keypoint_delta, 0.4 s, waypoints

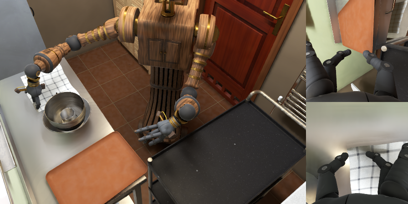R -684 1134 921, -23 96 -15, -57 0 82, 44, tips 0 -32 145, 23 103 129, 0 30 147, -23 103 129. L -18 1038 607, -75 57 -33, 52 82 23, 29, tips 0 25 145, 23 -103 129, 0 -23 146, -23 -103 129. Camera 1180, 0 77 64, 100 0 0

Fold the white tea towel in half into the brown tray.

R501502500502500495497500503t500500500i500500500m500500500r500500500 L500500500503504501498497499t500500500i500500500m500500500r500500500
